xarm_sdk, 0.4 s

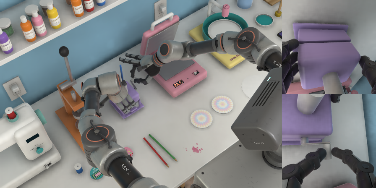R 787 -78 862, 42 50 -75, 87 1 49, 7, tips 0 -13 145, 23 98 133, 0 11 147, -23 102 129. L 750 28 845, 29 -27 -92, 96 9 27, 100, tips 0 61 146, 23 -57 147, 0 -57 147, -23 -57 147. Camera -130 450 2161, 51 -31 -80, -58 -81 -6
right.set_servo_cartesian([786.6, -78.2, 861.7, 146.8, -25.7, 106.4])
right.set_gripper_position(48)
right.move_thumb(0.0, -13.4, 144.7)
right.move_index(23.0, 97.7, 133.4)
right.move_middle(0.0, 11.5, 146.8)
right.move_ring(-23.0, 102.4, 129.1)
left.set_servo_cartesian([750.3, 28.4, 844.9, 163.6, 16.3, 90.8])
left.set_gripper_position(674)
left.move_thumb(0.0, 61.0, 145.5)
left.move_index(23.0, -56.6, 146.8)
left.move_middle(0.0, -56.6, 146.7)
left.move_ring(-23.0, -56.8, 146.7)

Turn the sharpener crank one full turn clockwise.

right.set_servo_cartesian([785.3, -78.2, 821.6, 146.6, -25.6, 106.4])
right.set_gripper_position(50)
right.move_thumb(0.0, -13.4, 145.4)
right.move_index(23.0, 102.2, 128.6)
right.move_middle(0.0, 11.9, 146.7)
right.move_ring(-23.0, 102.5, 129.0)
left.set_servo_cartesian([750.4, 28.6, 841.0, 163.4, 16.3, 90.8])
left.set_gripper_position(573)
left.move_thumb(0.0, 26.5, 144.7)
left.move_index(23.0, -39.1, 147.9)
left.move_middle(0.0, -38.1, 147.2)
left.move_ring(-23.0, -38.2, 147.1)
